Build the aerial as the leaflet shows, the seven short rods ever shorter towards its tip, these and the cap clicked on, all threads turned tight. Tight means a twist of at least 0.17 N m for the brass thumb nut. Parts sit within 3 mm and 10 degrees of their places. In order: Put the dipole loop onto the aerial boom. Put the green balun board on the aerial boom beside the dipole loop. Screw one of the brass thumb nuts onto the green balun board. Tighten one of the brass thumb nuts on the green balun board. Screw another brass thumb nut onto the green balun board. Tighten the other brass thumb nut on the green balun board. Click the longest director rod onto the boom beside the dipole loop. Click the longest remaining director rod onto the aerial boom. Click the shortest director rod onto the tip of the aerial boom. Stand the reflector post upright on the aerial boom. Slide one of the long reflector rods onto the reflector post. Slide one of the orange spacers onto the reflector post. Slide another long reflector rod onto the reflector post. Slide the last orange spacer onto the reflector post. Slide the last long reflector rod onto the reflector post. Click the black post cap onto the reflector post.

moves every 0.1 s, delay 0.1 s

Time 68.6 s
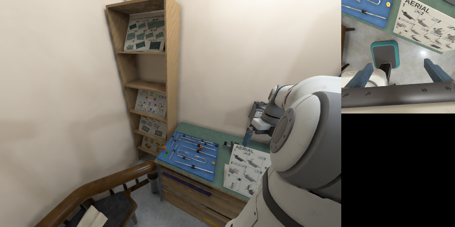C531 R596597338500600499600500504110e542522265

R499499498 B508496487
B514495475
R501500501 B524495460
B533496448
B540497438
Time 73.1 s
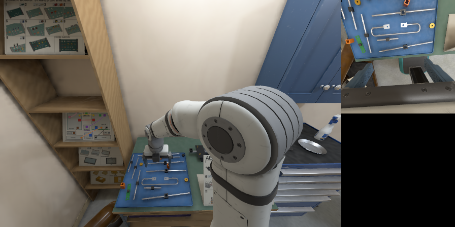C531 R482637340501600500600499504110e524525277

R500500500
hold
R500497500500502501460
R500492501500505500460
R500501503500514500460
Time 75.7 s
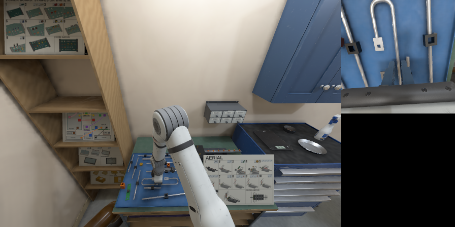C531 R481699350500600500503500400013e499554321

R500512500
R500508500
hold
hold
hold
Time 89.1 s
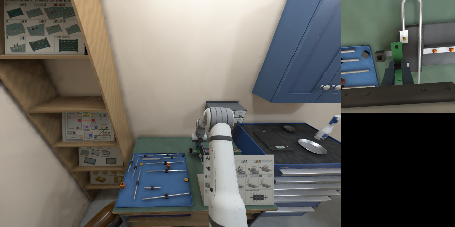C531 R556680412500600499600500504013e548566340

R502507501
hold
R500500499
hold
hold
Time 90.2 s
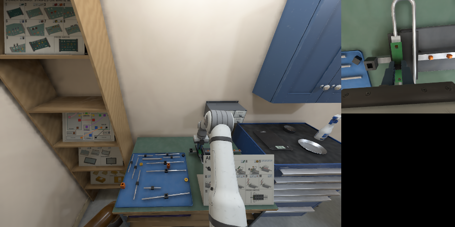C531 R558686413500600500600500504013e549569342

R500508500
R500509500
R500508499
R500505500
hold
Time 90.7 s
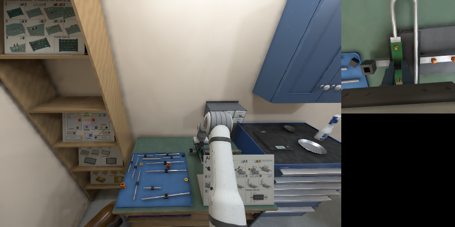C531 R558690413500600500600500504013e549571344

hold
R500501500500500500522
hold
hold
hold
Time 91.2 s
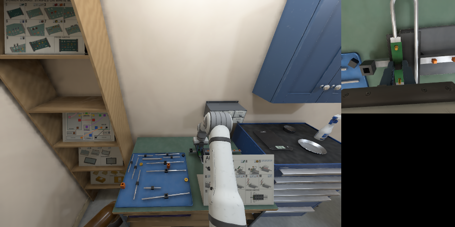C531 R558690413500600500600500504026e549572344

hold
hold
R499492500
R499479499
R491469498500496500500
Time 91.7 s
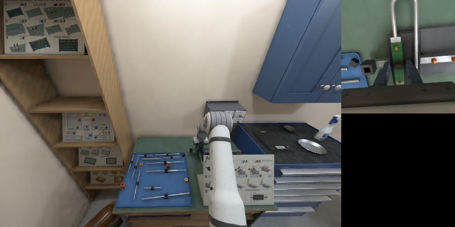C531 R557687413500600500600500504035e549569342

R478469495500491500500
R461479492500485500500
R446493488500480500500
R436503486500476500500
R433507485500475500500
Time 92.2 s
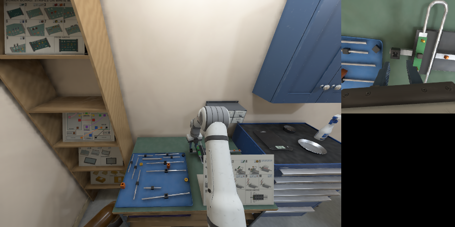C531 R537679408500600500595500531035e537561338

R433506485500475500500
R433506485500475500500
R433507486500475500500
R433508485499475500500
R433507485499474501500
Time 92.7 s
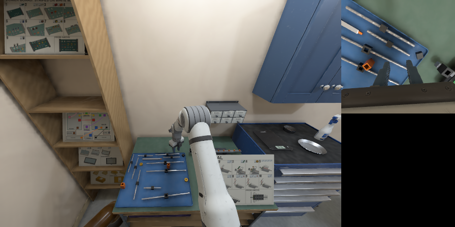C531 R503683401501600500573499569035e519561335

R433506485500474501500
R433507485500475501500
R433507485500475501500
R433507486500475501500
R433507485500475500500
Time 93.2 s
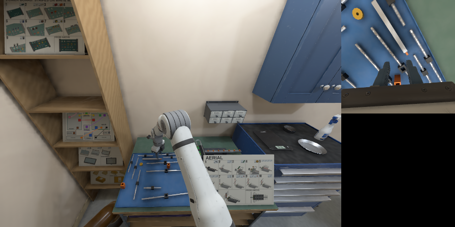C531 R469686393500600500535500594035e500565332

R434507485500475500500
R436507486500476501500
R450510489500481501500
R470514493500488501500
R487513497
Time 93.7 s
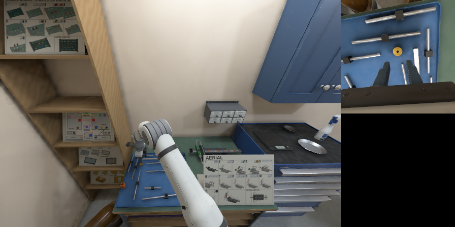C531 R442691386500600500500500600035e485574329

R497507500
hold
hold
hold
R500500500
R500501500500499500500
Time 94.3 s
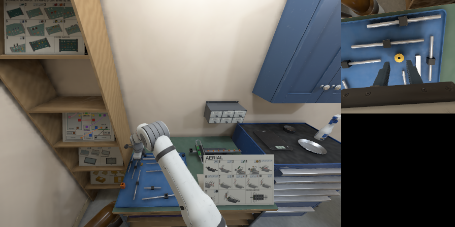C531 R441693386500600500499500600035e484576330

R499508501500493500500
R498515502500488500500
R499518502500489500500
R499517501501493500500
R500514500
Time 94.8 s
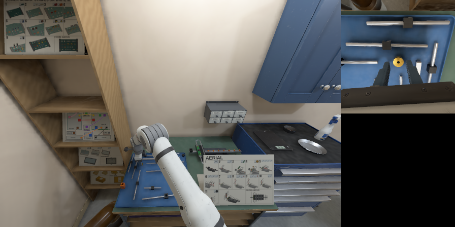C531 R440699387500600500485500599035e483581331

R500512500
R500508500
hold
hold
hold
hold
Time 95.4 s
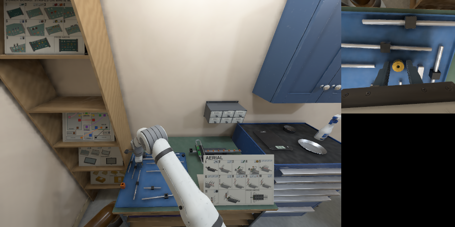C531 R440703387500600500485500599035e482583332

R500499500500500500465
hold
hold
hold
hold
hold
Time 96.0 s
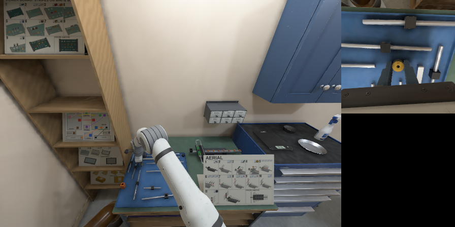C531 R440703387500600500485500599024e482583332

R500498500
R501487500
R506476501500499500500
R523473503500495500500
R543479505499490500500
R557485507499486500500
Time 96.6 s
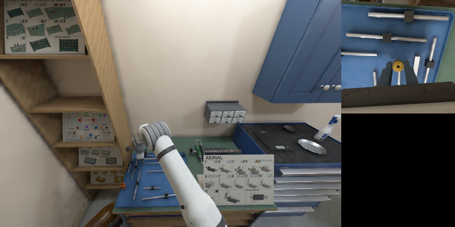C531 R446695388500600500480500598024e485577331

R563488508500485500500
R565490508500484499500
R566491509500484499500
R566492509500484499500
R566491508500484500500
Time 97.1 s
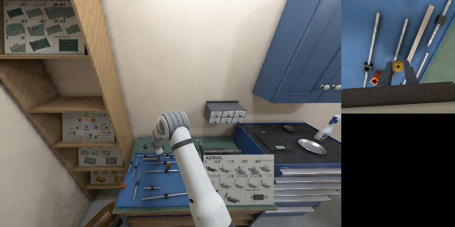C531 R481689393500600500452500588024e507564334

R566491508500484500500
R566491508500484499500
R566492508500484499500
R565491508500484499500
R566491509501485500500
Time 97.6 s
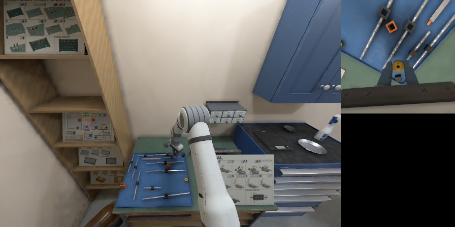C531 R514685398500600499430500571024e525559335

R566491509501484500500
R566491509500484500500
R565491509500484499500
R563492508500485499500
R557495507500486499500
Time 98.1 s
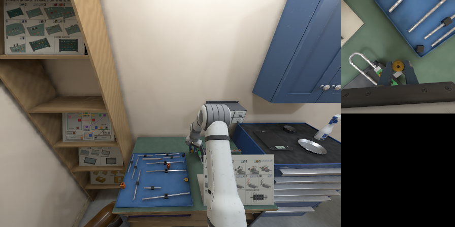C531 R544681402500600500414500552024e540558335

R539502505500491500500
R520509503500495500500
R506509500
hold
hold
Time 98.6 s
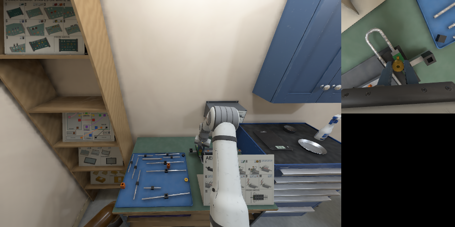C531 R558683404500600499409500541024e549561337

hold
R499500500
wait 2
R499504498
R499509497
R499510497
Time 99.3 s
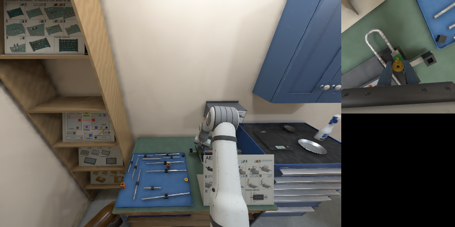C531 R558684404500600500409500541024e549562337

R499508497
R499506498
R500506499
R500506500
R500506500
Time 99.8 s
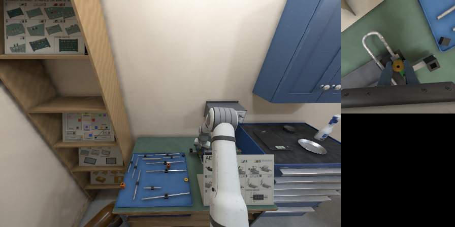C531 R558688403500600500409500541024e549563338

hold
hold
R500502500500523500500
R500502500500546500500
R500502500500558500500
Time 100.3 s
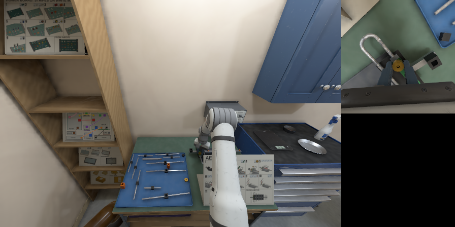C531 R558688403500600500425500566024e549564339

R500502500500559500500
R500502500500560500500
R500502500500560500500
R500502500500560500500
R500502500500560500500
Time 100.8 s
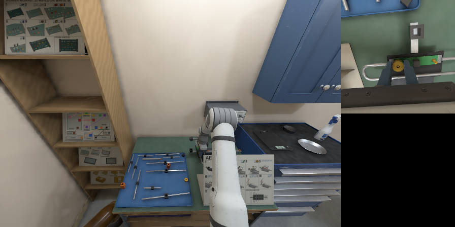C531 R558688403500600500518500598024e549564339

R500502500499560500500
R500502500499560500500
R500501500500560500500
R500501500500560500500
R500501500500560501500
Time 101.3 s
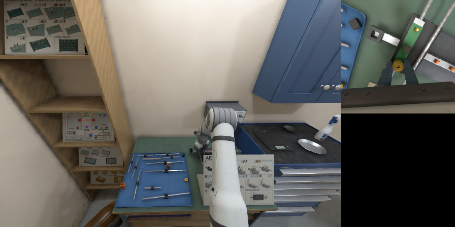C531 R558688403500600500594500535024e549564339

R500501499500560501500
R500501499500560500500
R500501499500559501500
R500501499500560501500
R500501500500560501500
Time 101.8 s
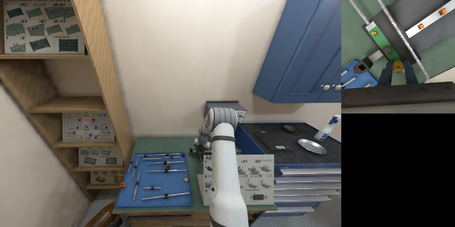C531 R558688403500600500584500446024e549564339

R500501500500560501500
R500501500500560501500
R500501500500560501500
R500501500500560500500
R500501500500560500500
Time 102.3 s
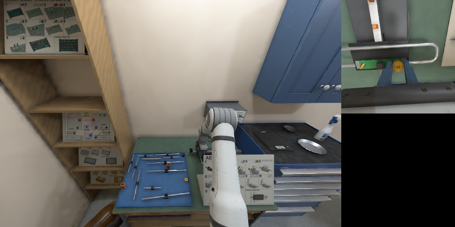C531 R558688403500600500486500401024e549564339

R500501500500560500500
R500500500500560501500
R500500500500560500500
R500500500500560500500
R500500500500555500500
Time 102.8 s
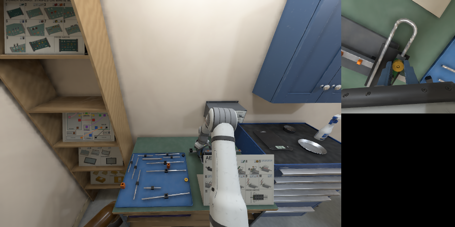C531 R558688403500600500412500453024e549564339

R500500500500536500500
R500500500500515500500
hold
hold
R500500500500500500510
R500500500500500500508
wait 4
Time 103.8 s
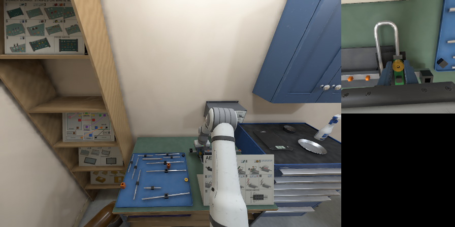C531 R558688403500600500400500493024e549564339

hold
hold
R500500500500496500500
R500500500500476500500
R500500500500454500500
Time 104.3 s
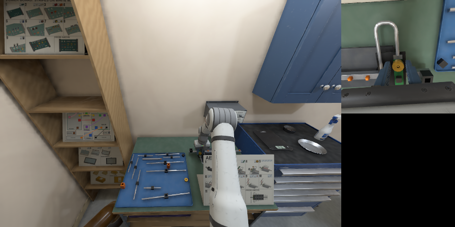C531 R558689403500600500401500489032e549564339

R500500500500442500500
R500499499500440500500
R500499499500439500500
R500499500500439500500
R500500500500439500500
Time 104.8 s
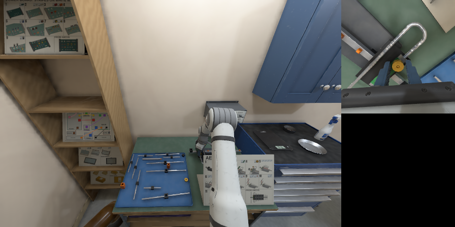C531 R558688403500600500457500410032e549564339

R500500500500439500500
R500500500500439500500
R500499500500440500500
R500500500500440500500
R500500500500439500500
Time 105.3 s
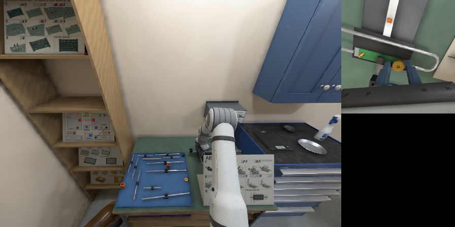C531 R558688403500600500557500418032e549564339

R500500500500439500500
R500500500500439500500
R500500499500439500500
R500500499500439500500
R500499500500439500500
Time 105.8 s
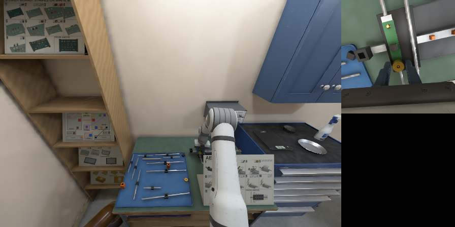C531 R558689403500600500599500511032e549564339

R500499500500439500500
R500500500500439500500
R500500499501440500500
R500500500501440500500
R500499500501439500500
